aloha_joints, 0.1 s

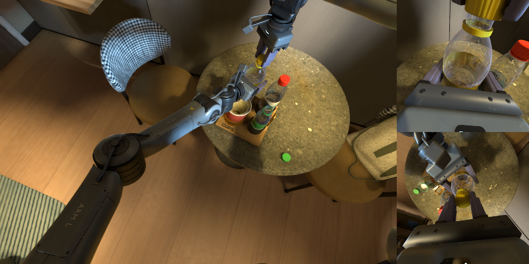R joints 116 25 -130 65 -74 32 -154, 620 -298 1071, 1 -1 -100, 98 19 0, 34. L joints 65 -12 -97 48 2 -8 -105, 629 -306 957, 55 -78 -31, -82 -58 0, 76. Torso joints 435. Base. Camera 215 -9 1542, 36 -6 -93, -17 -99 0
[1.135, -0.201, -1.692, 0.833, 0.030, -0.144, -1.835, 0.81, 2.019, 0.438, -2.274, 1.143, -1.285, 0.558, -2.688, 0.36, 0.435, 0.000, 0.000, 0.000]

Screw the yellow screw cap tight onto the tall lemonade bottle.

[1.135, -0.201, -1.692, 0.832, 0.030, -0.143, -1.834, 0.80, 1.982, 0.447, -2.212, 1.115, -1.334, 0.516, -2.390, 0.26, 0.435, 0.000, 0.000, 0.000]
